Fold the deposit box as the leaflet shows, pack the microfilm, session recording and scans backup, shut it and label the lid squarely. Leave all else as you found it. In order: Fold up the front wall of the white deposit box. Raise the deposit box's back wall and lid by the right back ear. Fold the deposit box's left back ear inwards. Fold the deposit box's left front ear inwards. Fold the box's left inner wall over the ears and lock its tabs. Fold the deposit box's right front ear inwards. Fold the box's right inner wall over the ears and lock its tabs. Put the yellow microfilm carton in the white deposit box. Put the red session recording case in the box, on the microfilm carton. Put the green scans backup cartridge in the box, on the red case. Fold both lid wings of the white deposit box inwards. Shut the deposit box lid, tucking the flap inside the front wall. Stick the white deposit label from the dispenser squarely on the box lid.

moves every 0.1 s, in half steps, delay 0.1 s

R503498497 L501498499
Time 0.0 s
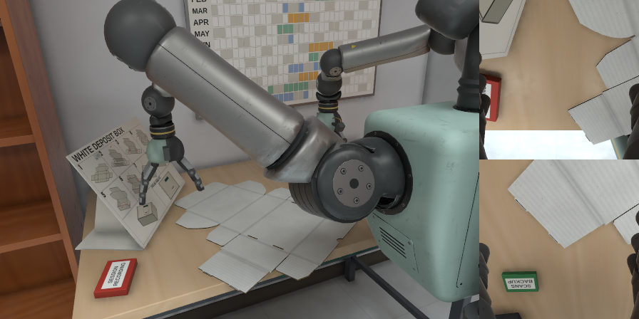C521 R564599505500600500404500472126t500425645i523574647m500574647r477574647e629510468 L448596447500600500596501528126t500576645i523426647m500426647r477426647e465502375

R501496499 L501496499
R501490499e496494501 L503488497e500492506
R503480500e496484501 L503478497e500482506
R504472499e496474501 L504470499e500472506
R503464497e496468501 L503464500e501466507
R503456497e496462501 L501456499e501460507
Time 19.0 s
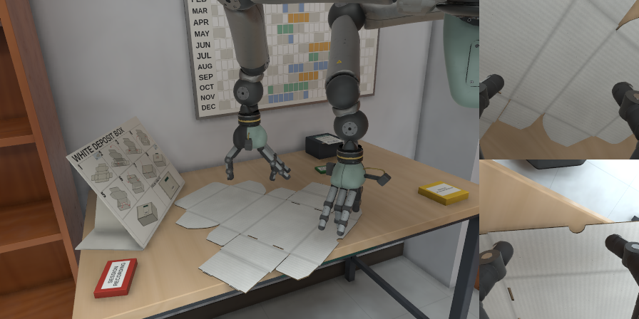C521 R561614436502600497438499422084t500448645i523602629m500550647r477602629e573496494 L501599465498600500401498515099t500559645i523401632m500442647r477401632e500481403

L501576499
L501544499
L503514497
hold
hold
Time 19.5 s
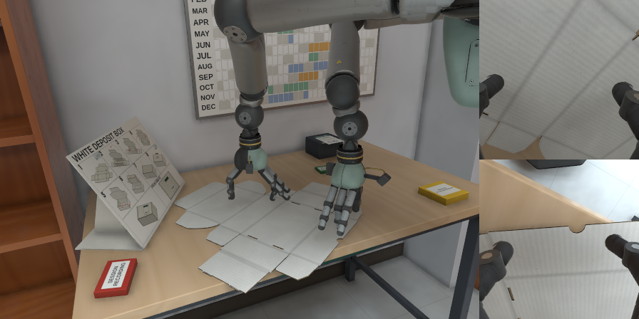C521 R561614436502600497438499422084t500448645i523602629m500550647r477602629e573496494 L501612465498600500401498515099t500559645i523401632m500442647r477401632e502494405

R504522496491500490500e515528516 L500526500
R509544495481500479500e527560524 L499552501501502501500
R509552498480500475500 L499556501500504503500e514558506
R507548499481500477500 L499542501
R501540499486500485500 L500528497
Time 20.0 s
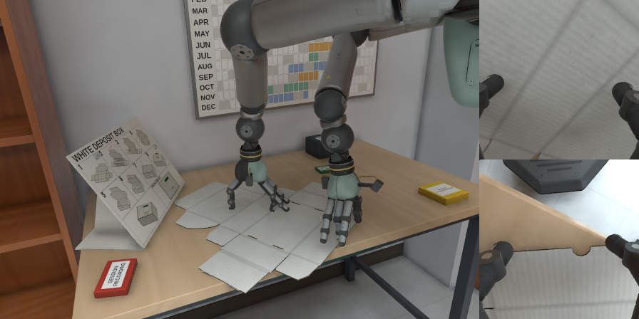C521 R563623435517597485438499422084t500448645i523602629m500550647r477602629e576505497 L501622466497600500401497517099t500559645i523401632m500442647r477401632e503502406

R499532501492500491500 L500518497
R499518501 L503516497
L501516499
L500516500
R503510503t500501501 L500516500
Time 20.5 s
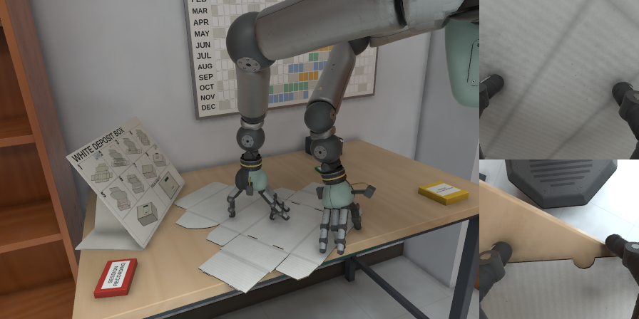C521 R562628435524595481437501422085t500447644i523602629m500550647r477602629e576510495 L500627465497600501401497517100t500559645i523401632m500441646r477401632e505507407

L503514500500500500500m500502501
hold
Rt500502502
Lm500503502
R501510504 L504512499
R497508508 L504516499m500504502
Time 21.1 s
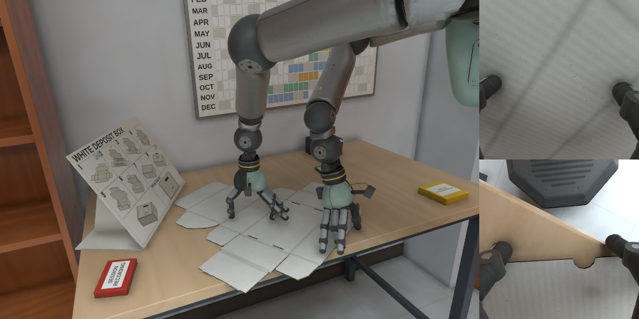C521 R562628435525595482437502422085t500447645i523602629m500550647r477602629e576510495 L500628465499600500401499517101t500559645i523401632m500440646r477401632e506508407

R488506514 L504520499t500501500
R482504519
R482502519497500506500 L504522499m500505503
R485502516506500516500t500503500
R490502512516500526500t500504500m500494500e511498515
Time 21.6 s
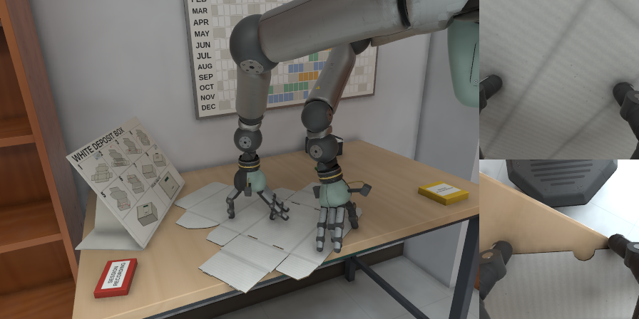C521 R561627437524595481438501422089t500447646i523602629m500553647r477602629e576510495 L500628465499600500401499517101t500560645i523401632m500441646r477401632e506509407

R491502511521502532500t500510500i500496504m500484500r500496504e515508516 L503522500
R491502511521504532500t500517499i500494505m500473498r500494505
R490502512521504532500t500523498i500494505m500463496r500494505 Lm500505503
R491500514521504532500i500494505r500494505
R492500518523506534500t500514499i500494505m500468496r500494505
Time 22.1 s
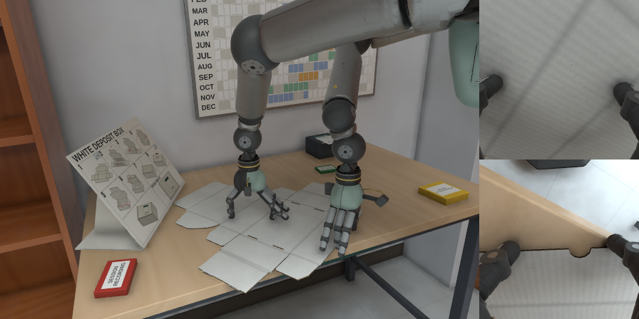C521 R561627435501600499440500420074t500458645i523597634m500550647r477597634e576511494 L500628465500600500401500517101t500560645i523401632m500441647r477401632e506509407

R495500521523508534500t500503500i500493505m500477497r500493505e496522484 Lt500499500i500497497m500504502r500497497
R493500522521508532500t500496501m500484498e504538483 Lt500495501i500498498m500509501r500498498
R493500522523508534500t500492501m500489499 Lt500491501i500501501m500516501r500501501
R497502508521504532500t500489501i500513490m500508501r500513490 Lt500487501i500504503m500520501r500504503
R496502504521502529500t500484500m500515500 Lt500490501i500506504m500514502r500506504
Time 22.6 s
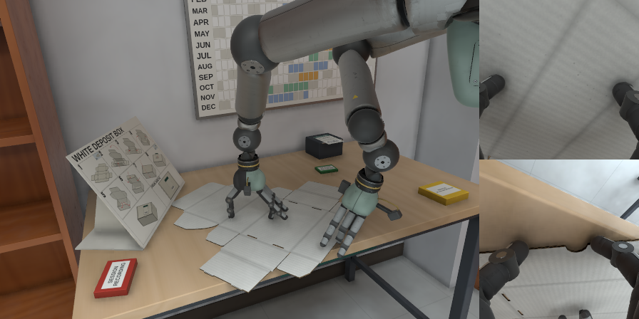C521 R561627437475595519439500421057t500462644i523590639m500537646r477590639e573518487 L500628466499600500401499517097t500559645i523402634m500444646r477402634e506509408

R494500503515502522500t500481500i500509493m500519500r500509493 Lt500494501i500506505m500508502r500506504
R493498501507502513500t500483499i500504496m500519499r500504496 Lt500498501i500507504m500504502r500507504
R491492502504502507500t500490499m500517499 Lt500499500m500502501r500506504
R490484504504502507500t500501500m500514499 Lt500501500i500501501m500500501r500503502
R493478501504502507500m500504500e487490480 Li500498499r500498499
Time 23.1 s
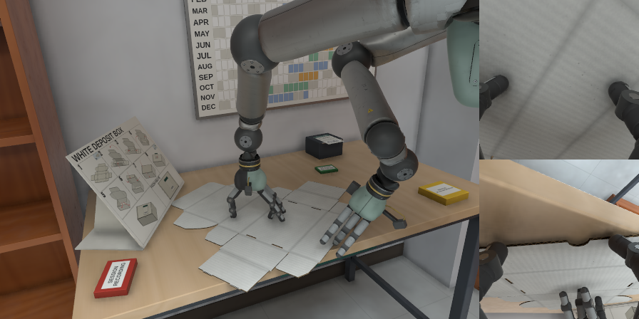C521 R560626438463589528438499421096t500442644i523602630m500556646r477602630e571524477 L500628466499600501401499517091t500555645i523412640m500446646r477412640e506509408

R497476500504500507500t500505501m500494501e480480472 Lt500502500i500496497m500499502r500495497
R496476501m500492501e478468476 Lt500503500i500495496r500494496
R491474505e485466492 Li500494496m500498502r500494496
R490472509m500497500e490468507 Li500495496r500495496
R487472512e488460505 L503522492i500496497r500496496
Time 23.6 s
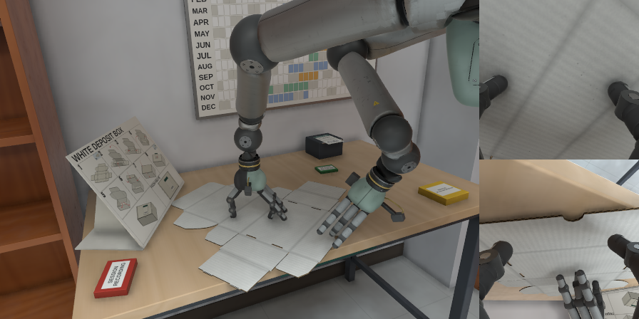C521 R558620439460586530438499421087t500447645i523602629m500552647r477602629e566518473 L500628466499600501401499517092t500555645i523404635m500446645r477405636e506508408

R482474513e486450502 Lt500504500r500497497
R478476517t500500499m500498500e492454512 Li500497498r500497497
R475480520497500500500t500499500 Lr500497498
R476484524493500498500t500505500i500498502m500490500r500498502 Li500499499
R477488529483496494500t500501500i500501500m500498500r500501500 Li500498498
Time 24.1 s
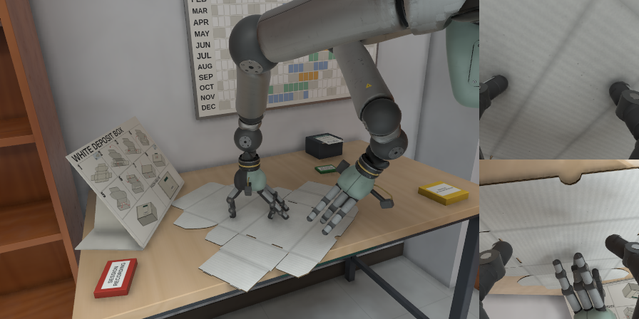C521 R553614443460587529438498421085t500447645i523602629m500550646r477602629e564507476 L500628466499600501401499517093t500557645i523400632m500446646r477400631e506508408

R479488530472492493500t500504500m500498500e576462636
R479486530466490493500t500503500m500499500e604476643
R482486530466492493500t500504500m500497499e612488628
R482490528469492493500t500504500m500496497e596490593
R479496525472494493500t500504499m500495495e575490564
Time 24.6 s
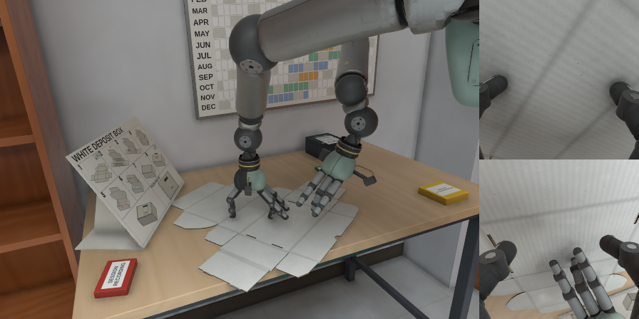C521 R548611450465594504443482420075t500452645i523603629m500544646r477603629e584500506 L500628466499600500401499517093t500557646i523401633m500446646r477400631e506508407

R476502524475496493500e556492544 Lm500497501
R476506524478498493500t500503498m500497495
R476512527482498492500t500504495m500498496
R478518526486498494500t500505494m500497495
R479522522490500492500t500504493m500497495
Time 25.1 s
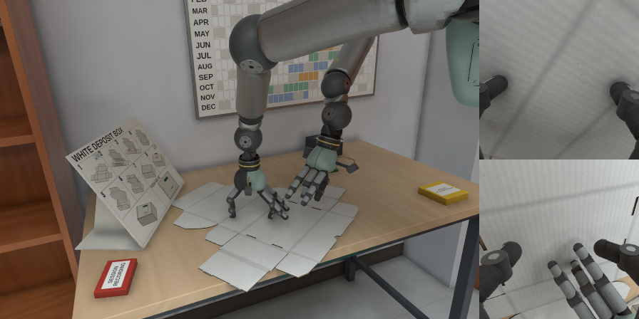C521 R541612457472594484444470423063t500457642i523603629m500538639r477603629e597499517 L500628466499600501401499517093t500557645i523401633m500446645r477400631e506508407

R479524519493500493500t500504493
R485516511t500503494
Rt500504500i500498502m500494499r500498502
Rt500507502i500495504m500487497r500495504
Rt500500499i500499500m500501500r500499500
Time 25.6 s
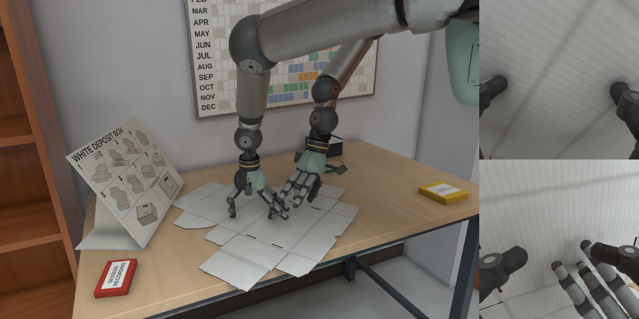C521 R538616460475595480443469424050t500464634i523602629m500532634r477602629e598501517 L500628466499600501401499517094t500557645i523401633m500445645r477400631e506508407

Ri500501499r500501499
hold
hold
R499500499
hold
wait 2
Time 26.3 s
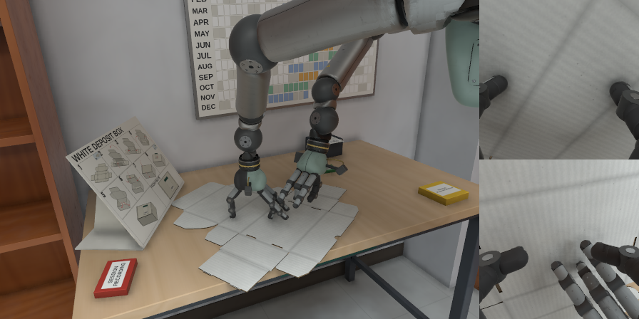C521 R538616460475595480443469424053t500464633i523602629m500535634r477602629e597501517 L500628466499600501401499517094t500557645i523401633m500445645r477400631e506508407

R527484476t500496504m500503504e501490501
R553468454500500497500t500493509m500507509e505484506
R563468442505500493500t500492511m500509511e487482495
R562480438509502486500t500491508m500510508e459486476
R554496437512500478500t500491504m500508504
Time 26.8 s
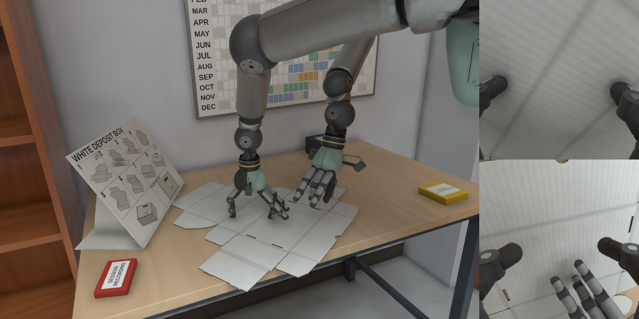C521 R549611450478596482442472424070t500456642i523602629m500544644r477602629e597498517 L500628466499600501401499517094t500557645i523401632m500446645r477400631e506508407

R542510442517500474500m500505501
R539516445518500472500t500497500
R536514451517500474500t500499500
R523508468511500482500
R508502490
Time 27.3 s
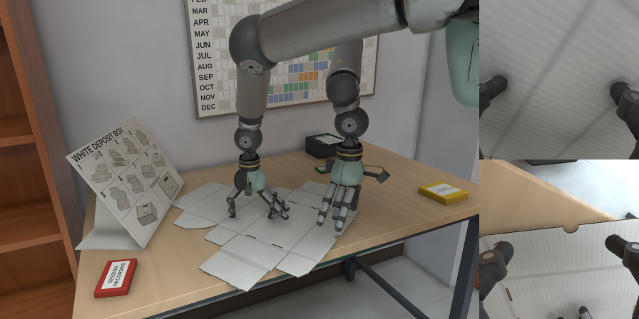C521 R561613436500600496438497422084t500448645i523602629m500550646r477602629e578500500 L500628466499600501401499517094t500557645i523401632m500446645r477400631e506508408

hold
hold
R500500500
hold
R500512500496500493500
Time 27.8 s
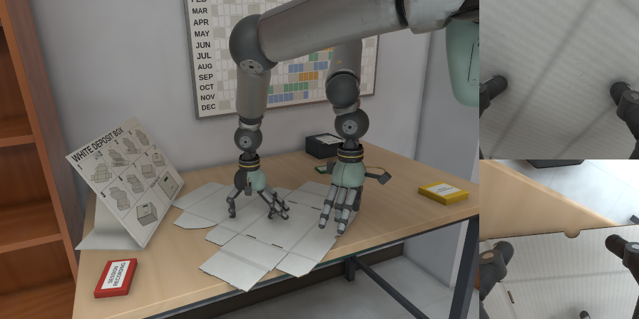C521 R561614436502600497438498422084t500448645i523602629m500550646r477602629e576501498 L500628466499600501401499517094t500557645i523401632m500445645r477400631e506508407

R503534503488498481500
R505548506480496475500e511530506
R503548506480496475500
R500544506484498479500
R498538504489500485500
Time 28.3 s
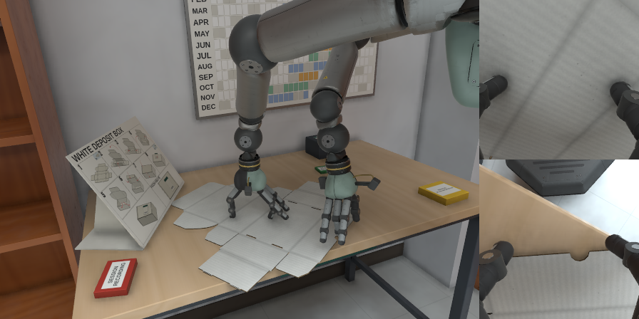C521 R562623437520597484440499420084t500448645i523602629m500550646r477602629e578507498 L500628466499600501401499517094t500557645i523401632m500445645r477400631e506508407

R497528503
R499512501499500499500
hold
Rm500501501
hold
R496506504m500502501
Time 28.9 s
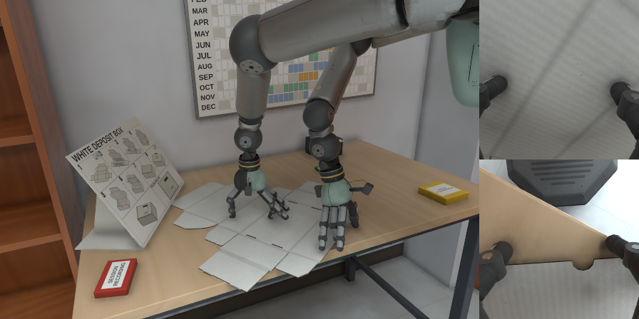C521 R562627437524595481439499420084t500448645i523602629m500550646r477602629e578511497 L500628466499600501401499517094t500557645i523401632m500445645r477400631e506508407

R490506509
R481506515
R478506517
R484506515505500506500
R493504507513500518500
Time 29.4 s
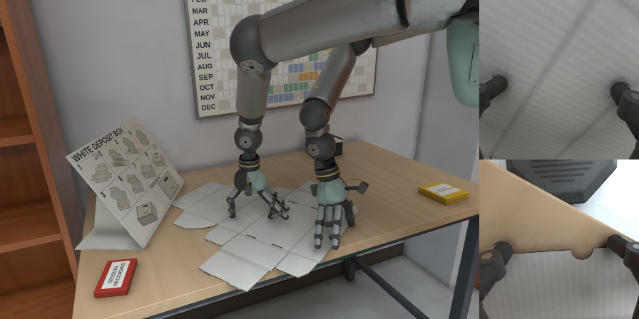C521 R559627439525595480440499420086t500448645i523602629m500551647r477602629e578511497 L500628466499600501401499517094t500558645i523401632m500446645r477400631e506508407

R495504507521500526500
R495504507524500529500e504508502
R494504505524498529500m500499500e504516499
R494502505524498529500e496512490
R493502507524498529500m500498500e488510481
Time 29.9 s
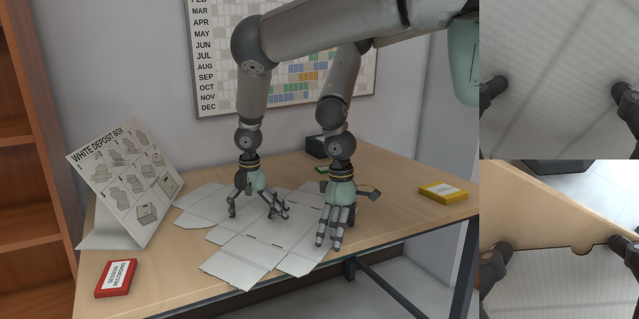C521 R560627439505600495439499420087t500448645i523602629m500552647r477602629e579512498 L500628466499600501401499517094t500558645i523401632m500446645r477400631e506509408

R494502505523498531500e483508475
R493502507521500529500m500498501e486516472
R493502507524500529500e487530468
R493502507523500531500e486534458 Lr500499499
R493502507523500531500m500497501
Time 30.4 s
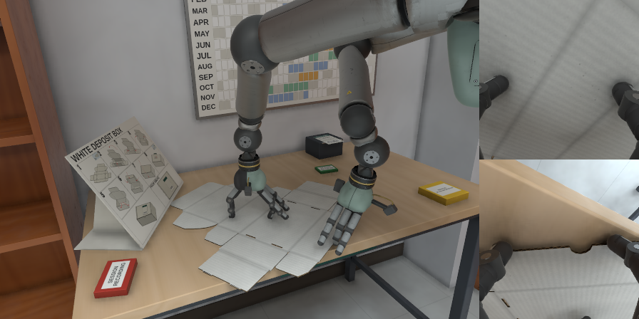C521 R560627439480597515440500420087t500447645i523602629m500552646r477602629e575517491 L500628466499600501401499516095t500559645i523401632m500447645r477400631e506509408

R490502507519500526500
R488500508512500516500t500503500m500495500
R488496508508500509500t500508501i500496503m500490500r500496503
R487488509505500509500t500510501i500494505m500486500r500494505
R487480509505500509500i500494505m500488500r500494505
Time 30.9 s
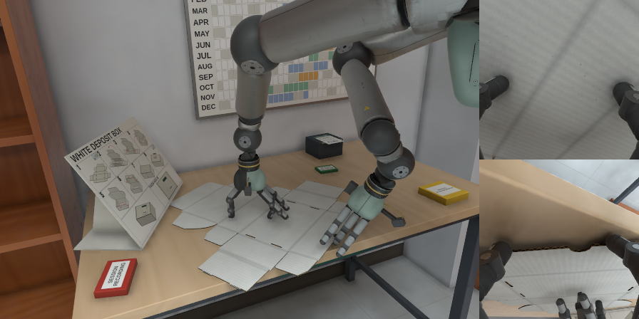C521 R561627439465590526440500420086t500447645i523602630m500550647r477602630e572523481 L500628466499600501401499516095t500560645i523401632m500447645r477399630e506509408

R488478508505500509500t500505500i500494505m500494500r500494505e484484482
R487476509504500507500t500502500i500494505m500498500r500494505e477468478
R483472511t500500499i500494504m500500501r500494504e481462488
R480468513t500499500i500498501m500501500r500498501
R478470517i500502498m500502500r500502498
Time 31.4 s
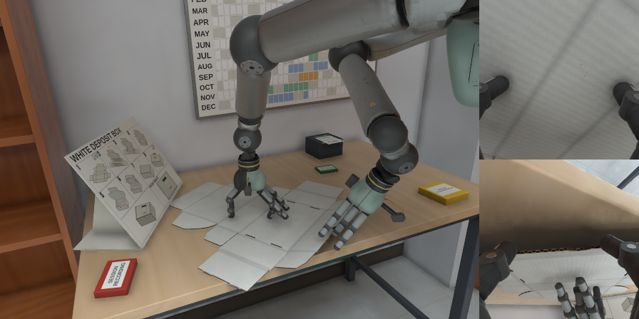C521 R559622440461587529440499420076t500451645i523593637m500545647r477593637e568519476 L500628467499600501401499516095t500560645i523401632m500447645r477399630e506509408

R475472520t500499500m500503500e494462514
R469472523i500504497m500503500r500504497e492456510
R466476525i500503498r500503498
R463484528499500501500t500499500i500505497m500504500r500505497
R466490534490496498500t500501500i500506495m500502500r500506495
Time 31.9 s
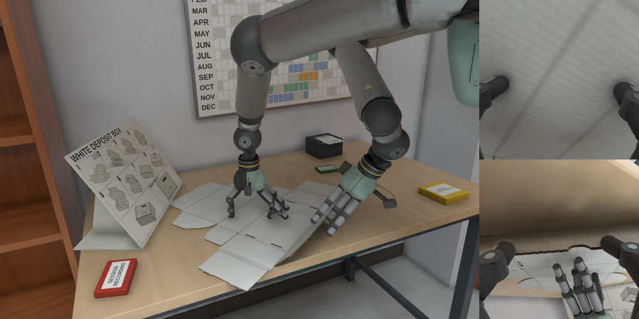C521 R554614443460587529440499420078t500450645i523595635m500546646r477595635e566509480 L500628466499600501401499516095t500560645i523401632m500447645r477399630e506509408

R472486534476494495500i500506495r500506495
R473482533469492493500m500498500e593464634
R475482531466490493500t500509500i500499500m500485500r500499500e613484630
R476486530468492494500t500519499i500495504m500470497r500495504e605492599
R475490529469494493500t500529495i500494505m500458489r500494505
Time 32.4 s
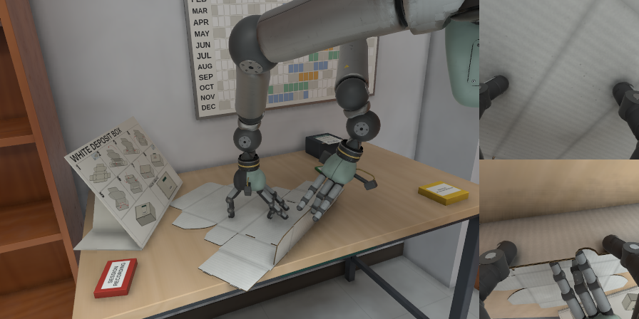C521 R548612450465593509444487418074t500453645i523602630m500545646r477602630e583502506 L500628467499600501401499516095t500560645i523401632m500447645r477399630e506508407

R472496526473494495500t500529494i500494505m500464487r500494505
R471500524476496495500t500521493i500494505m500480490r500494505
R470506527480498493500t500491496i500506495m500514493r500506495
R470512527485498495500t500490488m500524496
R472516526489498494500t500489488m500519497
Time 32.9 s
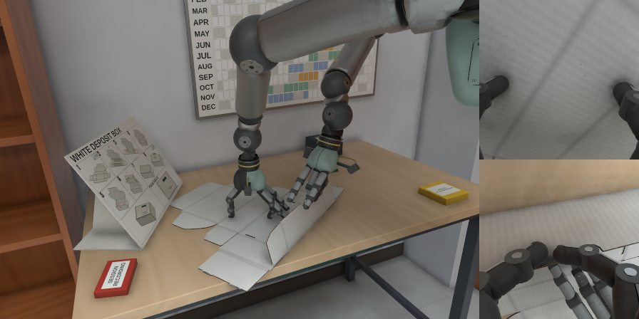C521 R542612457472595486445472421007t500480639i523595635m500505633r477595635e598501517 L500628467499600501401499516095t500560645i523401632m500447645r477399630e506508407

R475522523492500494500t500488490m500512499
R479518519496500496500t500484496m500509500
Rt500482505m500511504
Rt500484507
R499500501t500486508
